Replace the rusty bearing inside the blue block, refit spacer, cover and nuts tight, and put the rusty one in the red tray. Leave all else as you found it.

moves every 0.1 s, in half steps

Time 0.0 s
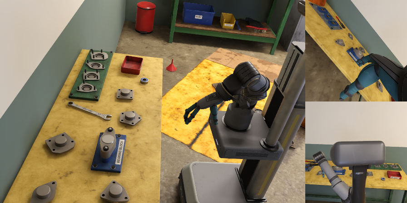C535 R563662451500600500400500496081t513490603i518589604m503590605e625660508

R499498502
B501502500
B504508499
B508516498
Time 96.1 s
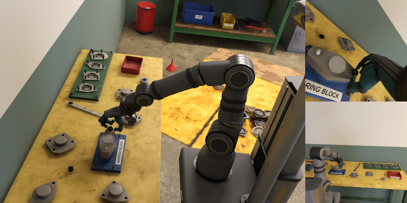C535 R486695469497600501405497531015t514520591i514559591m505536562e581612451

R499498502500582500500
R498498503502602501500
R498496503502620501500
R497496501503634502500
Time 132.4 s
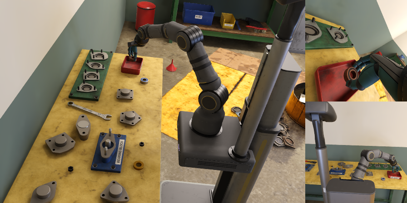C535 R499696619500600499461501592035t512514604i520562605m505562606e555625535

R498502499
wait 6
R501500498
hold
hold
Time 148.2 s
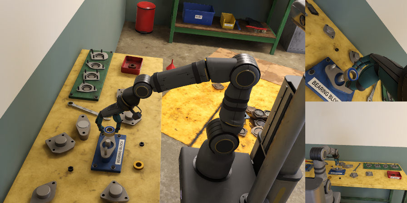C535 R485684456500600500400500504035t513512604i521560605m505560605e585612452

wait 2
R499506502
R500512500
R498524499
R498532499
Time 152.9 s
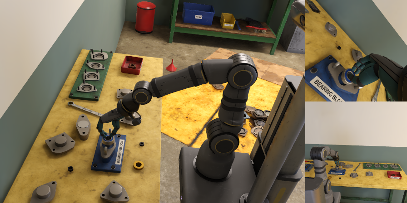C535 R485690456500600499400500504013t513528603i520554604m505554604e583612453

R499516502
R499520502t500496501
R500522500
R500526500
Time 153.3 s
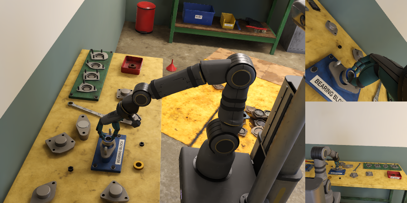C535 R485692456500600500400500504020t512523604i520556605m505555605e581612453

R500530500m501502500
R502532501
R502532501501500498500t500498500
R502530501502500501500m500503501
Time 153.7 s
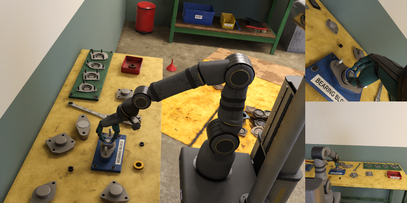C535 R485695456500600500400500504020t513523604i520556605m506556604e580612453

R502528501501500503500m500503502
R502528501499500504500
R502526501499500504500
R500524500i500501501
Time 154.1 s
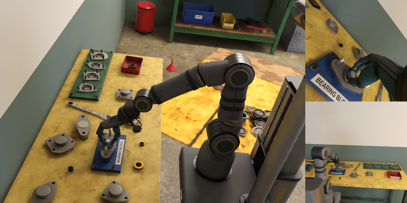C535 R485697456496600500400496504021t513523604i520556605m505556605e580612453

R500522500499500497500t500497501
R499524502500500493500
R499526502m500503502
R500528500m500503501
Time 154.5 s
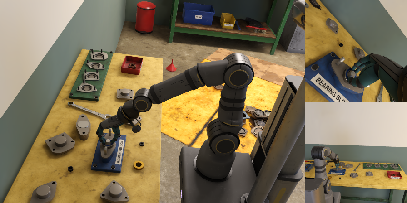C535 R485697456498600500400498504021t513523604i520556605m505556605e579612453

R500528500501500496500
hold
Rm500503501
Rt500496502
hold
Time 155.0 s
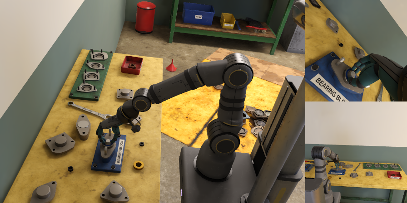C535 R484697456499600500400499505021t513523604i520556605m505557605e579612453

hold
R502518501t500489501i500508500m500509501
R502504501t500481500i500516499m500516500
R502478501t501473499i500523499m500524499
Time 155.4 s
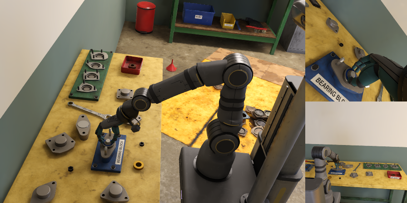C535 R484697456500600500400500504030t513520605i520563605m505563606e579612453

R506450499501504498500t501474499i500514500m500517499
R518428490500524500500t500492499i500504500m500504499
R539432480498550499500t499504500i500497500m500496500
R564454468500578500500
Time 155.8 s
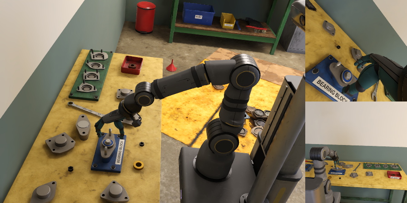C535 R487688455501600500401501515063t513500604i520575605m505577605e586612452

R583474461500598500500t500505500m500497500
R595490457502610501500
R600500456502614501500m500499500
R595522457502612501500
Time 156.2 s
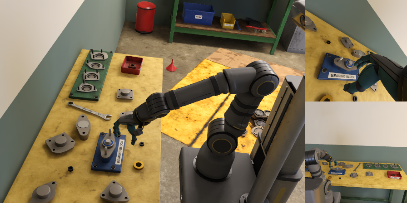C535 R502685447500600499425501566056t513505604i520574605m505574605e597613445

R584546462503606499500
R559572472501586498500
R534584484499564497500
R514576493498540499500
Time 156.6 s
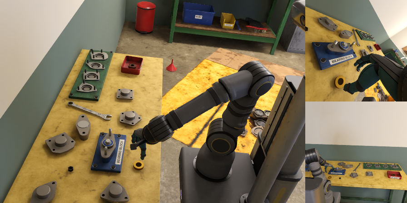C535 R513694442500600501468499595056t513505604i520574605m505574605e589612444

R504556498498524499500
R503532499
hold
hold
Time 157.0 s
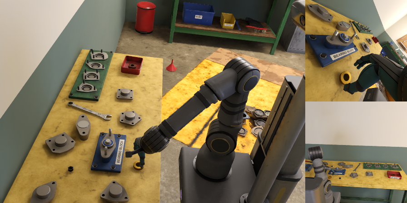C535 R514701442500600500478500598056t513505604i520574605m505574605e581612446

hold
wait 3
R497510501
R496520499
R497532498
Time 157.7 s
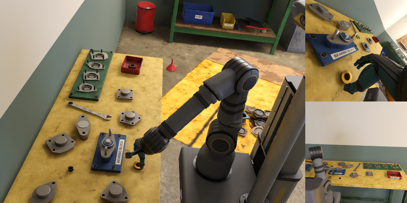C535 R514703442500600500478500598056t513505604i520574605m505574605e580612447

R498534499
R500532500
R499526502
hold
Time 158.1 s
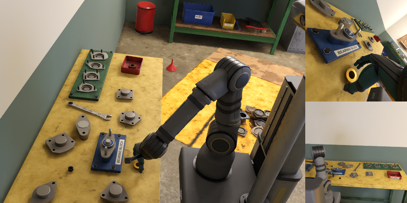C535 R514708441500600500478500598056t513505604i520574605m505574605e575612448

R499508502
hold
hold
hold
Rt500506500i500494500m500495500
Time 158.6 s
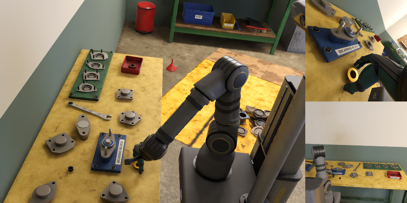C535 R514709441500600500478500598056t513505604i520574605m505574605e574613449

hold
Rt500506500i500494500m500495500
Rt500505500i500495500m500495500
Rt500504500i500495500m500495500
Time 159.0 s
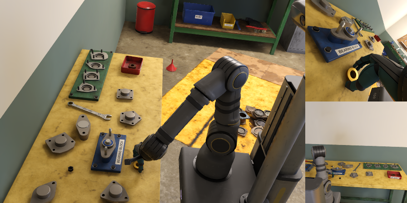C535 R514709441500600500478500598041t513512604i520566605m505567605e574613449

Rt500504500i500495500m500495500
Rt500504500i500495500m500495500
Rt500504500i500495500m500495500
Rt500499500i500501500m500495500
Rt500503500i500499500m500499500
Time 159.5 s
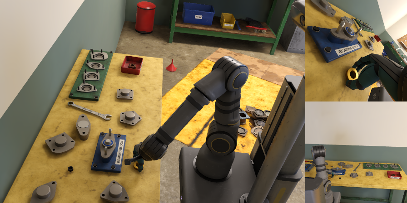C535 R514709441500600500478500598034t513514604i520562605m505561605e574613449

Rt500510499i499496499m500498499
Rt501513498i499494499m500497499
R499496502t501510498i500496499
R499486502t501510498i500495499m500495498
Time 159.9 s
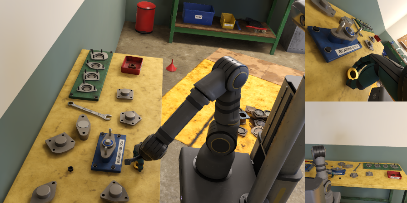C535 R514709441500600500478500597032t513516604i520561605m505562605e574613449

R499468502500496500500
R499448502500488500500t500511498i499493499m500493498
R496424502500476500500m500494499
R491402506500464500500t501513498i499493499
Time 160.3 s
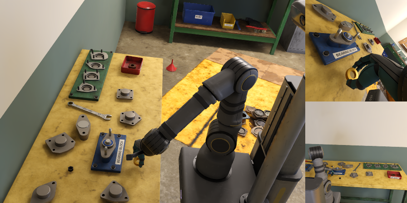C535 R514702441500600500472500596032t513516604i520561605m505561605e582612446

R474396514500444500500t501514497i499492498m500493498
R448406526500422500500t501516497m500492498
R423432538500404500500i499491498
R403462549500394500500
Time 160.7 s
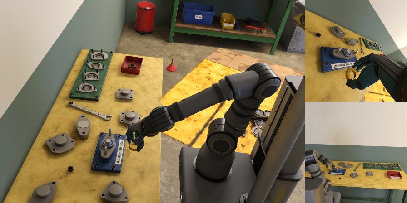C535 R507687445500600499438501579032t513516604i520560605m505561605e597613444

R396484554500392500500t501517496
R392496556500394500500
R405510550501406503500
R426528540501422503500
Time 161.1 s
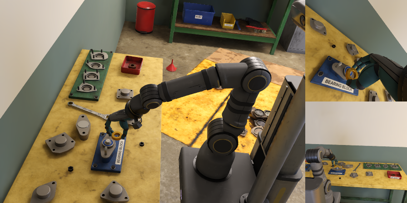C535 R490685453501600499405502530031t513517604i520560605m505561605e590612450

R453540529502444504500
R475542517502466501500
R490530508502482501500
R498518503
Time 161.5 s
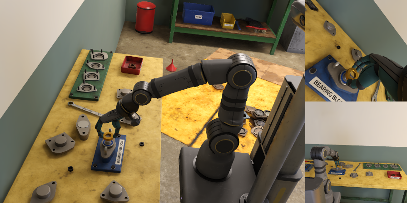C535 R484691456500600500400500505031t513517604i520560605m505561605e582612453

hold
hold
hold
hold
R498506499
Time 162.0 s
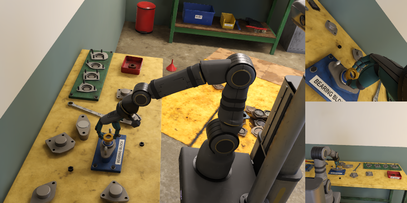C535 R484692456500600500400500504031t513517604i520560605m505561605e581612453

R498512499
R498518499t502517496
R498520499
R499518502
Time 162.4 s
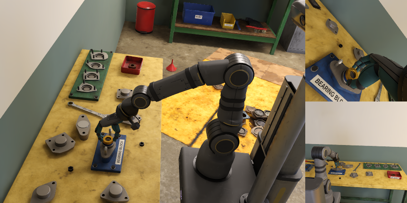C535 R484695456500600500400500504031t513517604i520561605m505561605e580612453

R499516502
R499510502
hold
hold
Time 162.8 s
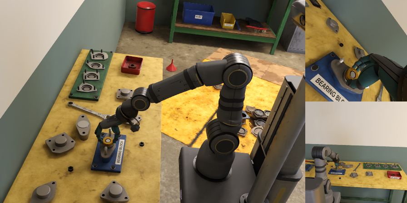C535 R484696456500600500400500504031t513517604i520561605m505561605e579612453

hold
Rt502513498i499494499m500494498
Rt501504500i500498500m500498500
R500500500499498502500t500499500i500501500m500501500
R500498500t499499500i500501500
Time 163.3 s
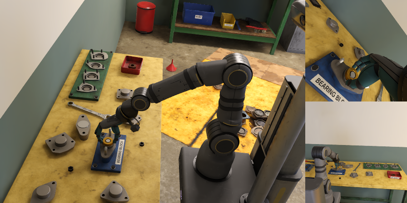C535 R484696456500600500400500504034t513515605i521561605m505561606e579612453

R500488500t499499500i500502500m500502500
R499476502500500500500t500498500i500502500m500503500
R495458504t500495500i500505500m500506500
R489446514500498500500t500490500i500511500m500511500
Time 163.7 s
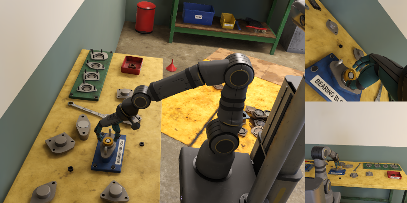C535 R484694456499600500400499504038t513513605i521564605m505564606e581612453

R466446538500492500500t500486500i500515500m500515500
R440456566500484500500t500486500i500515500m500514500
R411472593500478500500
R396488609500476500500i499504500
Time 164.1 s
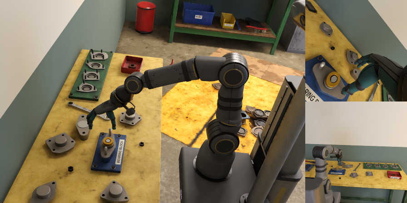C535 R478686462500600500400500498069t513498605i521580606m506580606e575612454

R394510615500474500500
R400530609500474500500
R424556584502478501500
R450574555501484503500
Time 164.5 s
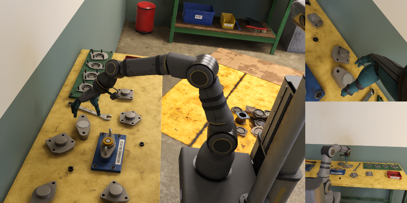C535 R460689482501600500402501482074t513496605i520582606m506582606e554620460

R475572527501490503500
R491556511
R498532503
hold
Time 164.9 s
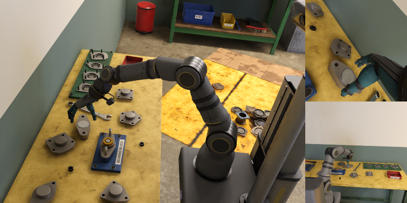C535 R457699485500600500402500478074t513496605i520582606m506582606e548624464

hold
hold
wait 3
R498512499
R498524499
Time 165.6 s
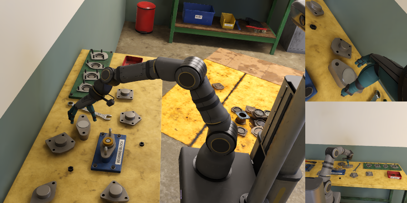C535 R457700485500600500402500478074t513496605i520582606m506582606e548624464

R498536499
R499540502
R500538500
R500530500
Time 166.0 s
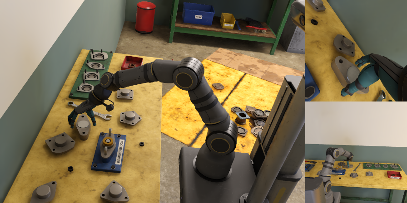C535 R457705485500600500402500478074t513496605i520582606m506582606e546626465

R500518500
hold
hold
hold
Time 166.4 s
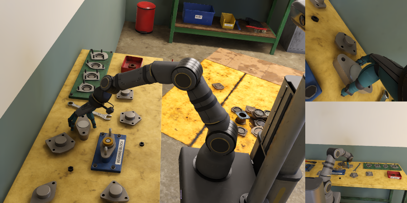C535 R457708485500600500402500478074t513496605i520582606m506582606e546626466

hold
Rt500504500i500496500m500496500
hold
Ri500496500m500496500
Rt500503500i500496500m500496500
Rt500503500m500495500
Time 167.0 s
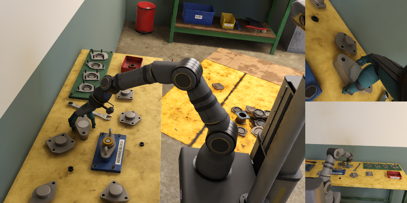C535 R457708485500600500402500478065t513500605i520577606m505578606e546626466

Rt500503500i500496500
Rt500503500i500496500m500495500
Rt500503500m500495500
Ri500496500m500495500
Rt500503500m500500499
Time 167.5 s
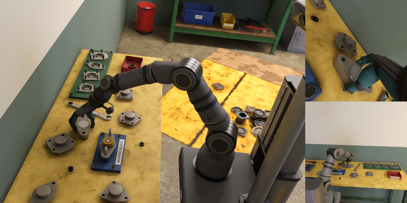C535 R457708485500600500402500478055t513504605i520572606m505572605e546626466

Rt500499500i500501500m500499500
Rt500513500i500494500m500492499
Rt501528496i499487499m500485497
Rt502538491i499481497m499480494
R501494503
R499484502t502537490i498480496m500479494
R499462502500502500500i498480497
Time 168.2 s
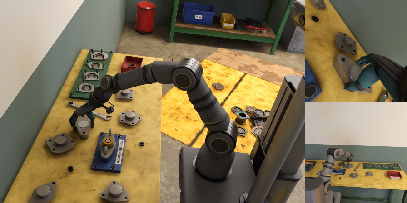C535 R457708485500600500402500478051t513507605i520570605m505570605e546626466

R500432500500504500500
R507404493500508500500
R518378483500510500500
R541382460500514500500
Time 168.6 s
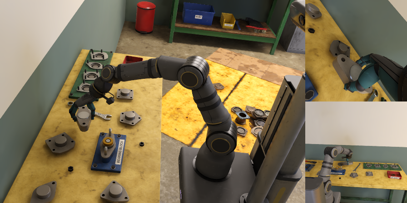C535 R458693484500600500402500482051t513507605i520570605m506570605e550622462

R569404430500518500500
R593438405500522500500
R606468388500524500500
R605488390500524500500
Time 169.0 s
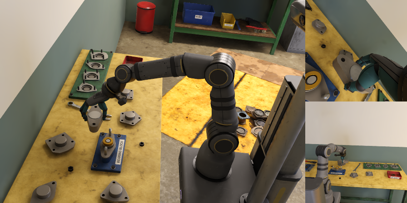C535 R470684471500600500400500493051t512507605i520570605m506570605e568614455

R595500402500520500500
R571508427500516500500
R545516453
R522516476t504538491i498481497
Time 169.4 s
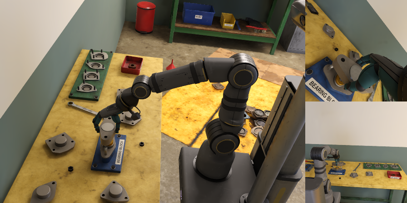C535 R483685457499600500400499503051t512507605i520570605m506570605e583612453

R508510491498502499500
hold
hold
hold
R500504500501500498500
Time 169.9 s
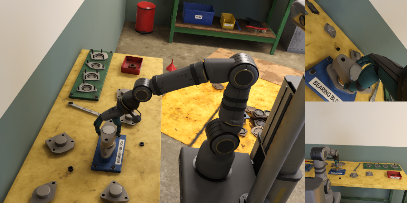C535 R484687456500600500400500504051t514507605i520570605m506570605e584612453

R498510499
R498520499
R498522499
R499524502
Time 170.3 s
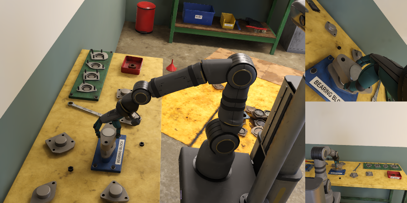C535 R484690456501600500400501504051t514507605i520570605m506570605e582612453

R499524502
R501524503
R502524501
R500522500
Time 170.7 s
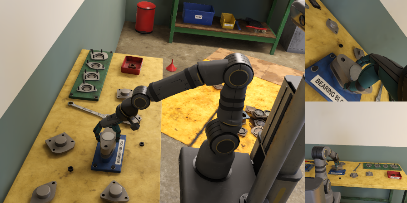C535 R484695456500600500400500504051t514507605i520570605m506570605e580612453

R500520500
hold
hold
hold
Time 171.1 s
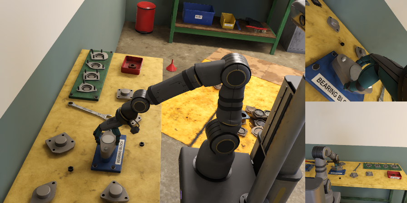C535 R484698456500600500400500504051t514506605i520570605m505570605e578612453

R500500500t502529494i498486498m499485496
Rt500510500i499495500m500495500
Rt500499500i500501500m500501500
R501498503t500499500i500501500
R501488503t500499500i500502500m500502500
R501474503t500499500i500502500m500502500
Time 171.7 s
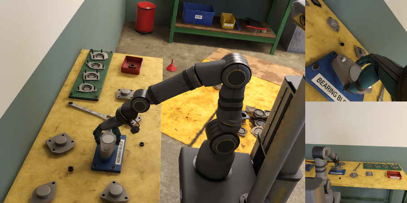C535 R484697456500600500400500504056t513504605i520572605m505573605e578612453

R501456503t500495499i500505500m500505500
R502444501t500491499i500510500m500510500
R501444503t500491500i500511500m500511500
R502454501i500506500m500507500
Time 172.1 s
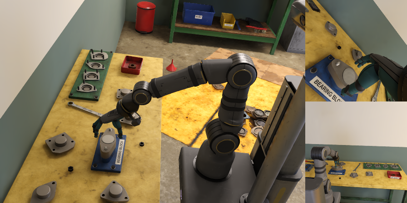C535 R485689456500600500400500504076t513494604i520584606m505583606e582612453

R499470502t500499500m500502500
hold
hold
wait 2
Rm500499500
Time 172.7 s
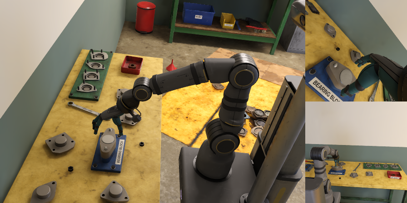C535 R485686456500600500400500504076t513495604i520584606m505584606e584612453

Rt500499500i498502500m499486498
Rt499497500i495504499m499465486
Rt500496499i494504498m499457467
Rt500496499i495503499m500470462
